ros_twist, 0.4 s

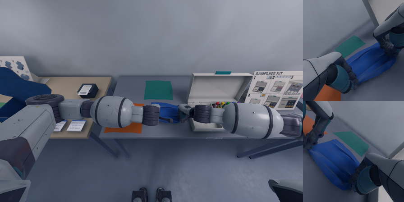R 521 -214 21, 1 0 -100, 98 19 1, 0, tips 21 47 154, 32 61 155, 6 61 155. L 493 -26 56, 0 0 -100, -100 8 0, 0, tips 19 -50 153, 30 -58 153, 5 -60 154. Base. Head 0 50. Camera 133 0 672, 64 0 -77, 0 -100 0

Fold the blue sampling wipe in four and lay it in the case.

right_twist: {linear: {x: -0.002, y: -0.003, z: 0.024}, angular: {x: 0.00, y: 0.00, z: 0.00}}
right_gripper: {position: 0.000}
right_thumb: {thumb_x: 0.000, thumb_y: 0.000, thumb_z: 0.000}
right_index: {index_x: 0.000, index_y: 0.000, index_z: 0.000}
right_middle: {middle_x: 0.000, middle_y: 0.000, middle_z: 0.000}
left_twist: {linear: {x: 0.000, y: 0.000, z: 0.000}, angular: {x: 0.00, y: 0.00, z: 0.00}}
left_gripper: {position: 0.000}
left_thumb: {thumb_x: 0.000, thumb_y: 0.000, thumb_z: 0.000}
left_index: {index_x: 0.000, index_y: 0.000, index_z: 0.000}
left_middle: {middle_x: 0.000, middle_y: 0.000, middle_z: 0.000}
cmd_vel: {linear: {x: 0.000, y: 0.000}, angular: {z: 0.000}}
head: {pan: 0.00, tilt: 0.00}
